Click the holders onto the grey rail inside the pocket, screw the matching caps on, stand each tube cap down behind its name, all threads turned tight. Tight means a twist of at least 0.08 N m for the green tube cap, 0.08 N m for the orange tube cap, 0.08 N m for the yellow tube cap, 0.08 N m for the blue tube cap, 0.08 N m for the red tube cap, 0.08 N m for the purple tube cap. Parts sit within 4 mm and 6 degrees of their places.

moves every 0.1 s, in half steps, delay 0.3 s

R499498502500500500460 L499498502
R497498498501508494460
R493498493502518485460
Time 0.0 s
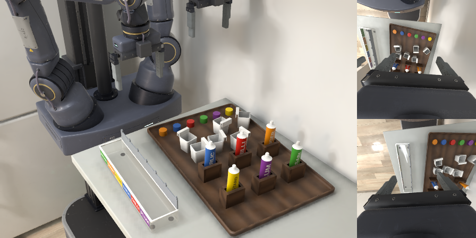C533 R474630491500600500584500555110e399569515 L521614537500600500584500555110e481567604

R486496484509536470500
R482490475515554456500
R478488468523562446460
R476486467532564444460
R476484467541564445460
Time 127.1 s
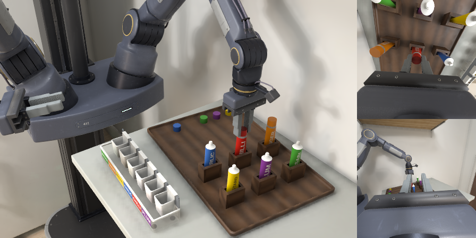C533 R436616446598485514514500401025e386555474 L542665483500600500416500445030e517563543

L499470502
L497452510500492500500
L494442525500478500500
L490456550500454500500
L487490579500426500500
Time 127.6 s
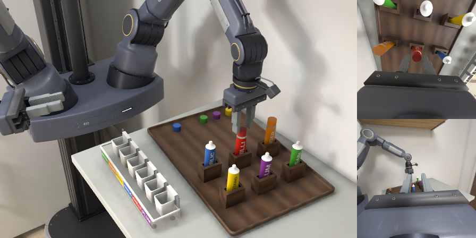C533 R436616446598485514514500401025e386555474 L541661483500600500417500445034e516562544

L482526599500408500500
L479548607500400500500
L479560607500398500500
L479562607500396500500
L481562608502396501500
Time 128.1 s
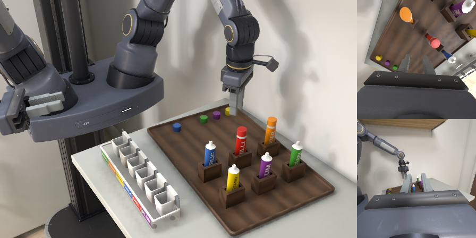C533 R436616446598485514514500401025e386556474 L538658500500600500462500408034e510554556

L479562607502398501500
L479562607500396500500e496500495
L480558602500402500500
L485548587500418500500
L490534562501442498500
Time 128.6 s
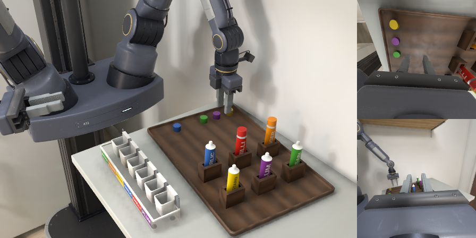C533 R436616446598485514514500401025e386556474 L533675529500600500553500415034e508551563

L494520536503466499500
L495508516502486501500
hold
hold
L500516500
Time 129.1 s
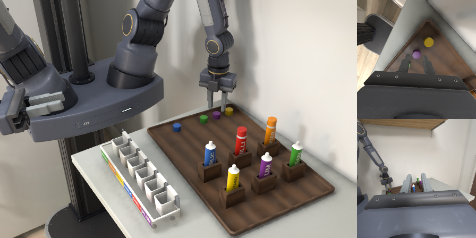C533 R436616446598485514514500401025e386556474 L530685546500600500591500458034e510552560

L500534500
L500536500
L499526502
L499512502
L499504502
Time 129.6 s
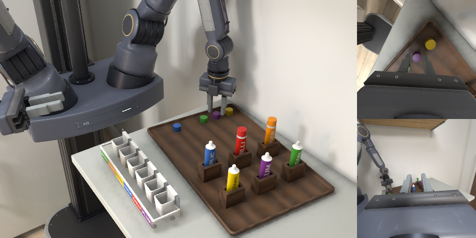C533 R436616446598485514514500401025e386556474 L530691545500600500591500458034e515556556

hold
hold
L499498502500500500487
hold
hold
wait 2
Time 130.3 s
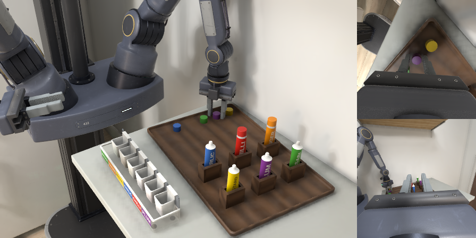C533 R436616446598485514514500401025e386556474 L530693546500600500591500458034e516558555

hold
L499496502
L499476502
L500454500500498500500
L501426494500490500500
L504406486500478500500
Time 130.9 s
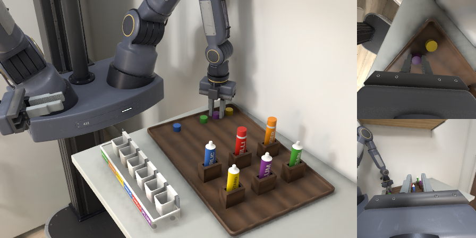C533 R436616446598485514514500401025e386556474 L530692546500600500591500458025e516557555

L509402466500450500500
L514408446500422500500
L519424430500400500500e456486485
L521444424500390500500
L521462419500386500500
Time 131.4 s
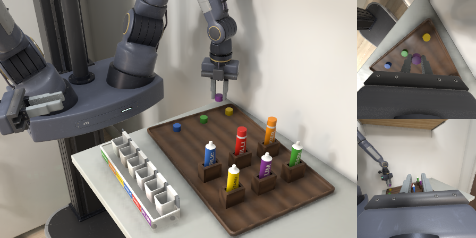C533 R436615446598485514514500401025e386556474 L532671540500600500599500483025e501547568

L520472421500384500500
L521480424500386500500
L522486422498386499500e468528403
L521492424498388499500
L522494422498388499500
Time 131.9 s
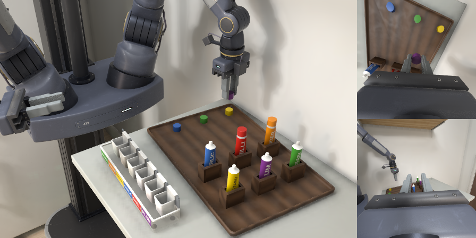C533 R436616446598485514514500401025e386556474 L537658520500600500566500575025e492546556

L522494422500386500500
L521496424500386500500
L521496424498386499500
L521496426498388499500
L521494426498388499500
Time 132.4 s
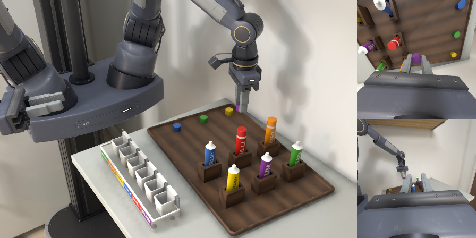C533 R436616446598485514514500401025e386556474 L543656498500600501468499595025e484556531

L522496425498388499500e499570436
L521496424498386499500
L522496422500384500500
L522494425500386500500
L521496431498394499500
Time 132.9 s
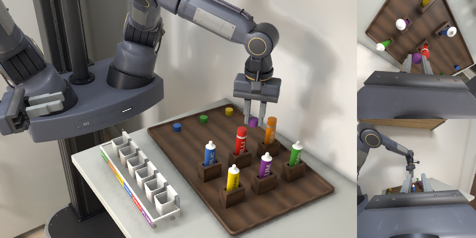C533 R436616446598485514514500401025e386556474 L549656477500600500402500521025e481572512

L516496447498416499500
L510496464498442499500
L505498484498470499500
hold
L501498503
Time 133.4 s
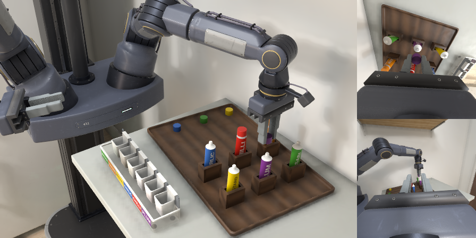C533 R436616446598485514514500401025e386555474 L553655459500600501423500437025e488588503

hold
L501502503
L501516503
L501530503e501520491
L501534503e499522490
L501528503
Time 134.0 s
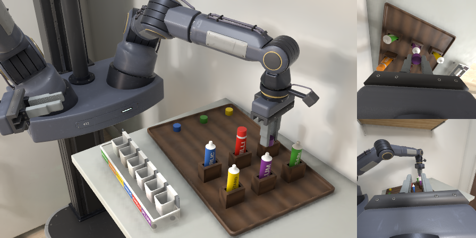C533 R436616446598485514514500401025e386555474 L554655458500600500428500430025e490590503

L501518503
L501512503
L501506503
L501504503500506500500
L499502502500534500500
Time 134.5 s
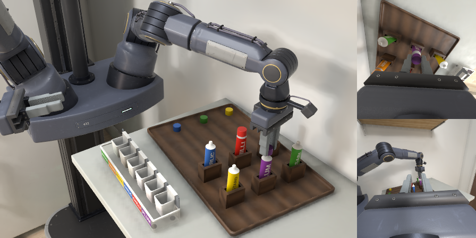C533 R436616446598485514514500401025e386556474 L554662458500600500428500430025e489593501

L498502503500566500500
L498502503499594502500
L499502502499610502500e509494505
L499502502500618500500
L499502502500618500500
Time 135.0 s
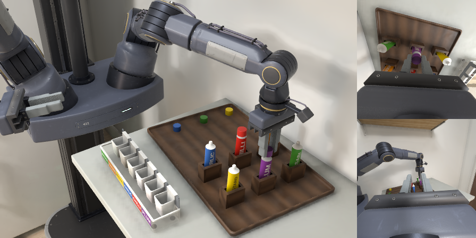C533 R436616446598485514514500401025e386556474 L554663458500600500414500450025e490593502

L500502504500616500500
L500502504500618500500
L500502504500620500500e512492507
L499502502502616501500
L499502502500616500500
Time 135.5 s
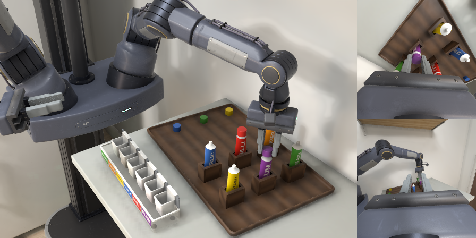C533 R436616446598485514514500401025e386556474 L554663458500600500412500548025e492589504

L500502504500616500500
L500502504500616500500
L500502504500616500500e514494508
L501502503500620500500
L501502503500618500500
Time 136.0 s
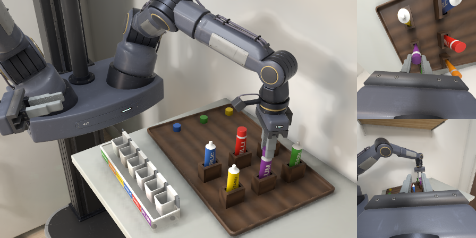C533 R436616446598485514514500401025e386556474 L554663458500600500510500599025e496584508

L501502503500620500500
L501502503500618500500
L501502503500616500500e516498508
L501502503500618500500
L499502502500616500500
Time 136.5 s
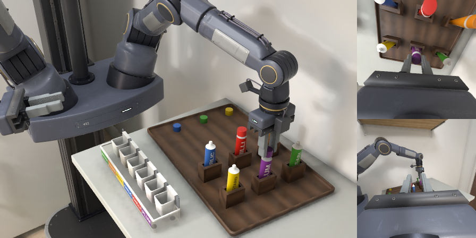C533 R436616446598485514514500401025e386556474 L554663458500600500588500548025e500582511

L501502503500618500500
L501502503500616500500
L499502502500618500500
L499502502500616500500e515502509
L499502502500618500500
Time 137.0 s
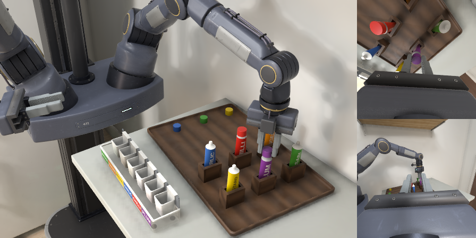C533 R436616446598485514514500401025e386556474 L554663458500600500585500447025e505581514

L499502502500620500500
L499502502500618500500
L499502502499616502500
L499502502499614502500e517504510
L498502503499584502500
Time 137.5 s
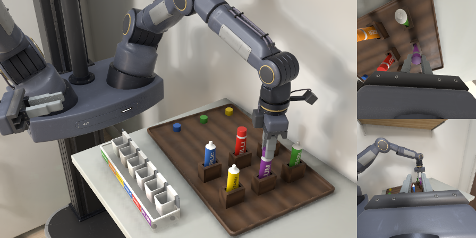C533 R436616446598485514514500401025e386556474 L554664458500600501494501400025e510580517

L498504503500550500500e534508521
L498504503500536500500e560516536
L498504503499532502500e570528543
L498504503499532502500e571542541
L499502502499522502500e551538528
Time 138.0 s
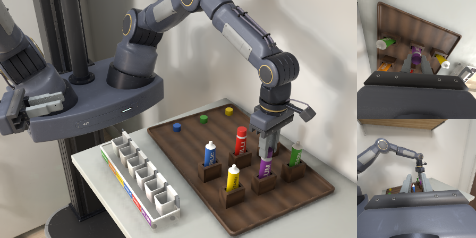C533 R436616446598485514514500401025e386555474 L554664458500600500422501437025e516580521

hold
hold
L499502502
L499502502500502500510
L499502502500502500507
